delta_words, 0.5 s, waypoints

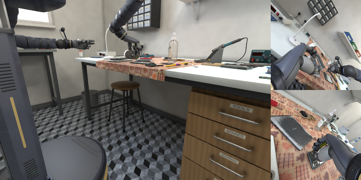R 2 40 1000, 18 98 5, 97 -19 13, 4, tips 15 38 123, 24 58 125, 6 55 123, -10 40 64, -21 40 58. L -338 -49 1103, 95 0 -33, -33 0 -95, 35, tips 15 -22 124, 24 -72 125, 6 -72 125, -10 -40 66, -22 -39 59. Base. Camera 856, 0 29 96, 100 0 0

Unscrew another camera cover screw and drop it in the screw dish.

R right 1 down 10 near 1 tipnear 1 ccw 9 tipleft 1 close 4t502516494i498492497m500494498r500500494l500501496 L right 1 down 1 away 1 tipaway 0 close 1t500500500i500500500m500500500r500500500l500500499 B500500500
